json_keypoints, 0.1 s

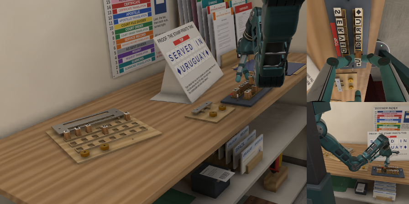R 328 -385 89, -6 4 -100, -87 49 7, 81, tips 0 -16 153, 14 8 150, -99 57 134. Base. Camera -237 947 519, 59 -74 -34, -80 -60 -8
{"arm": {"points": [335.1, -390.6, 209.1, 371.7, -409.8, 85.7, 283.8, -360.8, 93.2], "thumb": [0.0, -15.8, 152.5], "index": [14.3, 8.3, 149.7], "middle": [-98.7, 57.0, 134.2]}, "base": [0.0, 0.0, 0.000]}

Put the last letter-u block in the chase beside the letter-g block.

{"arm": {"points": [334.2, -394.7, 199.4, 362.8, -410.9, 76.2, 288.9, -367.5, 83.4], "thumb": [0.0, -10.5, 149.7], "index": [8.1, 4.7, 146.4], "middle": [-98.8, 57.1, 134.2]}, "base": [0.1, 0.0, 0.000]}
